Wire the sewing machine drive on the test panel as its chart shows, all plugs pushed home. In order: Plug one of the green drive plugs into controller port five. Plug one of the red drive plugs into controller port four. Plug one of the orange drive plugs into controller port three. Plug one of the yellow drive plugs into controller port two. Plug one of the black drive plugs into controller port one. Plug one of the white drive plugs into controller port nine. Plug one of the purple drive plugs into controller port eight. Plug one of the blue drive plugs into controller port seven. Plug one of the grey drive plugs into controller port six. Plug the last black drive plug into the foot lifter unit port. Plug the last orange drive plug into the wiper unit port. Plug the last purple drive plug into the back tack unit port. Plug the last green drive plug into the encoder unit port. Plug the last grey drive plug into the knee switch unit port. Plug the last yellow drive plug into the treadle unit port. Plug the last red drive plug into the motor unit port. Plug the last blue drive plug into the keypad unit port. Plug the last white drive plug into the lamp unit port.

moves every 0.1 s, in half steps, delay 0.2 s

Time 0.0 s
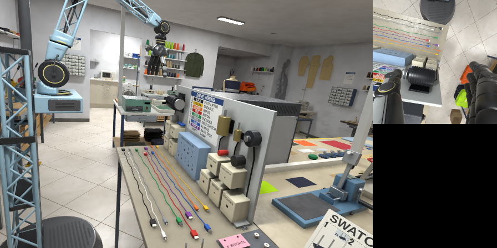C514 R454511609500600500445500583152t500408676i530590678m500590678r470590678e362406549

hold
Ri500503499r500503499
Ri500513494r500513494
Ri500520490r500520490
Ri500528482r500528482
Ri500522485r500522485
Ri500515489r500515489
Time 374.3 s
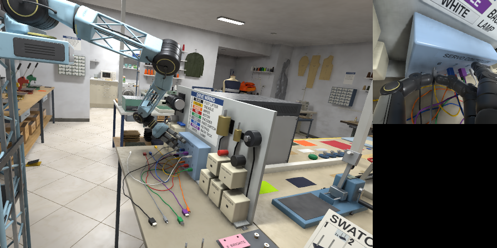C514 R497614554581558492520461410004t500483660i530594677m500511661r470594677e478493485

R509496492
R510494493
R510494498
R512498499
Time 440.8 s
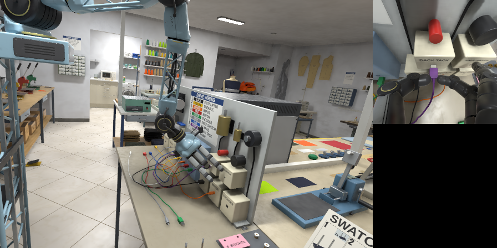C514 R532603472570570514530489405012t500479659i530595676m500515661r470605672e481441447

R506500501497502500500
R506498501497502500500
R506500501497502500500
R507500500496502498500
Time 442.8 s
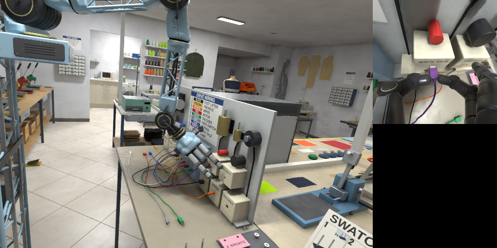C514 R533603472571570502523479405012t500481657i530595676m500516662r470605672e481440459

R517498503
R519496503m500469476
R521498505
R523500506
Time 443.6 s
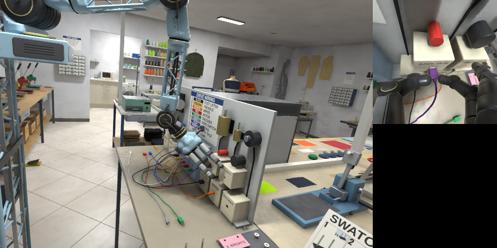C514 R534603472571571500523478405012t500481656i530595676m500517662r470605672e481439461

hold
R517502503
R511500502
R507500500
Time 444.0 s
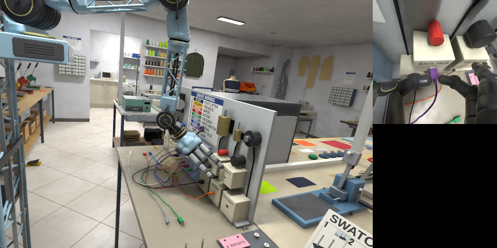C514 R534603472571570500523477405012t500481656i530595676m500517662r470605672e481440461

R502500499e500500507
Re500500507
hold
hold
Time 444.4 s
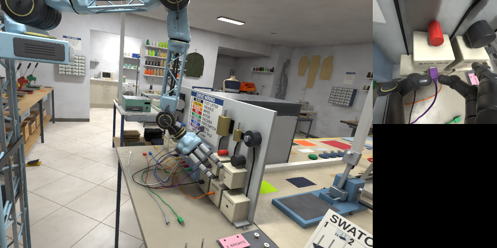C514 R534603472571570501523478405012t500481656i530595676m500517662r470605672e481440462

Rt500513494m500475484r500502499
Rt500505498m500491495r500501500
Rt500499500m500500501
Rm500501500
Rt500498500
Rm500502500
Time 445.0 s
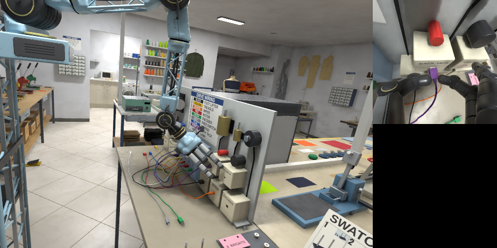C514 R534603472571570501523478405012t500481656i530595676m500517662r470606672e481440462

Rt500496500i500502499m500504500r500502499
Rt500493501i500513493m500507499r500509494
Rt500494501i500520489m500506498r500512492
Rt500497501i500520488r500508494
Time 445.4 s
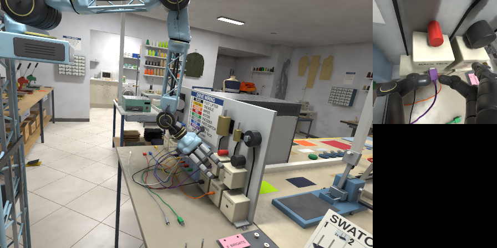C514 R534603472571570500522478405016t500479656i530595676m500518663r470605672e481440462

Ri500517488r500506495
Ri500511491m500500499r500505496
Ri500508494r500507494
hold
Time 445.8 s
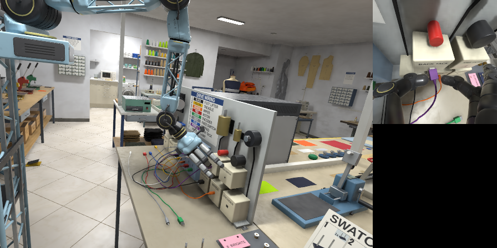C514 R534603472571570500522478405027t500474657i530616664m500524661r470613667e481440462

Ri500502498r500505496
Rr500505496
hold
R499500498501500502500i500501499r500505496
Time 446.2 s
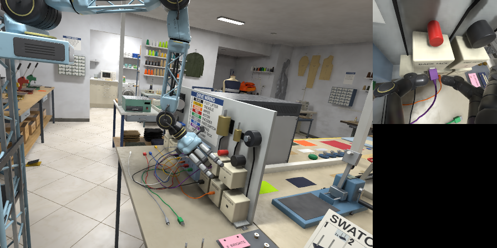C514 R534603472571570500522478405026t500474657i530624658m500524660r470616664e481440462

R497502500502500503500r500505496
R496504498503498505500r500505496
R496504498503498505500r500504496
R496504498503498505500
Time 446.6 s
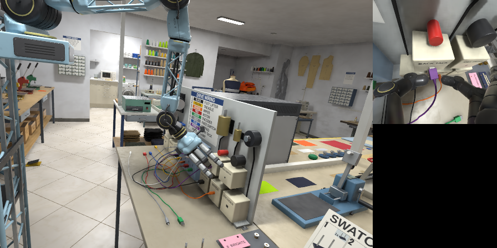C514 R534603472570571501523479405026t500474657i530624657m500524660r470622660e481439461

R496504498503498505500r500502498
R496504498503498505500
R496504498503498505500
R496504498505498507500
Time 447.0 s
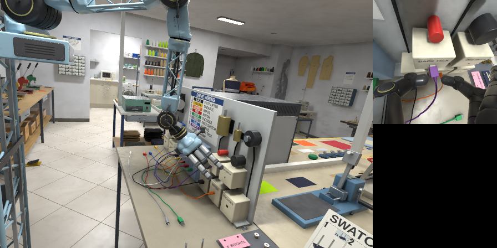C514 R533604472568573504525482405026t500474657i530624657m500524660r470625657e481439458

R497504500505498507500
R497502500503498505500
R496504498502498506500
R496504498502498506500
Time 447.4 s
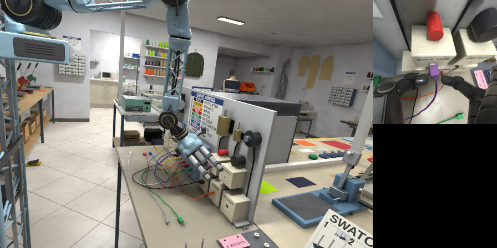C514 R532605471565576506526485405026t500474657i530624657m500524660r470625657e481438455

R497504500503498505500
hold
hold
hold
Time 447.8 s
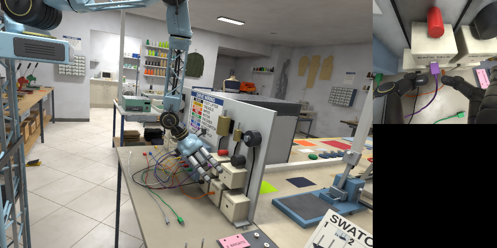C514 R531606471562578508528488405026t500474657i530624657m500524660r470625657e481438452

R501500494
R503500491
hold
hold
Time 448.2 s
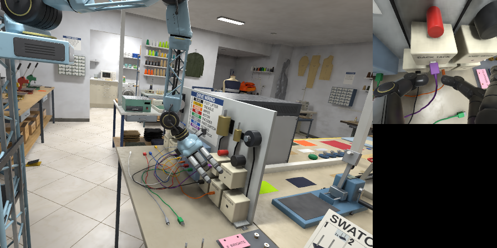C514 R532606471562578508528488405026t500474657i530624657m500524660r470625657e481438451

hold
hold
hold
Rt500503500m500497500
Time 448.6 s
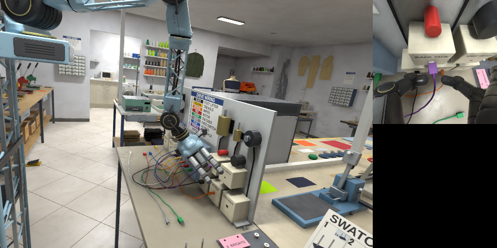C514 R532606470562578509528488405026t500474657i530624657m500524660r470625657e481438451

R500500503t500505500m500495500
hold
Rt500504500m500495500
R501500502m500495500
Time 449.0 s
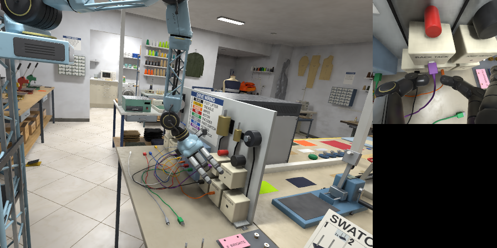C514 R532606470562578509528488405020t500477657i530624657m500521660r470625657e481438451

R502500503t500498500m500495500
R506498505m500495500
R508496504m500495500
R511496505m500495500
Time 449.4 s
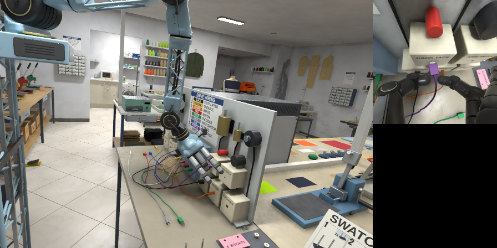C514 R532606471562578509528488405013t500479658i530624657m500515660r470625657e481438451

R513496505m500495500
R516496509m500495500
R518496512m500495500
R519498513
